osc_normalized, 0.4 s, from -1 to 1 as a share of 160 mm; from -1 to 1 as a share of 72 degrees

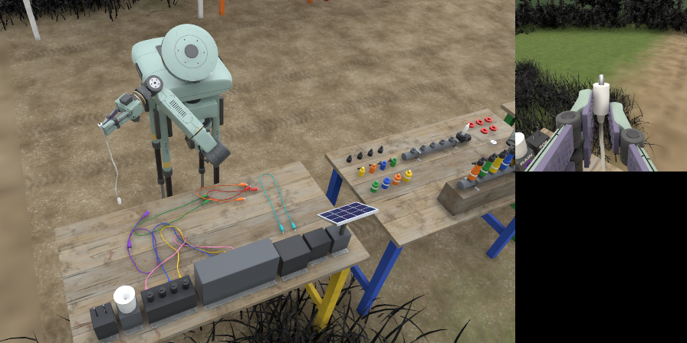R 474 -423 1384, 50 -84 -20, -86 -51 0, 14. Base. Camera 1762 -496 2399, -62 34 -71, 42 91 7

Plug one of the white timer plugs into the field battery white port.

[0.000, 0.000, 0.000, 0.000, 0.000, 0.000, 1.00, 0.000, 0.000, 0.000]
